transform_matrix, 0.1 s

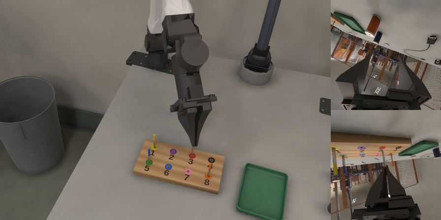R 389 -84 922, 67 45 -59, -56 83 0, 4. L 290 328 955, 79 -29 -54, 19 96 -22, 75. Camera 903 18 1539, -67 -23 -71, -35 94 3
right matrix: -0.493 -0.556 0.669 0.389 -0.331 0.831 0.447 -0.084 -0.805 -0.001 -0.594 0.922; gripper: 0.004
left matrix: -0.580 0.192 0.792 0.290 -0.073 0.956 -0.286 0.328 -0.812 -0.224 -0.540 0.955; gripper: 0.075

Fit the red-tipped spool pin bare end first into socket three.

right gripper: 0.000
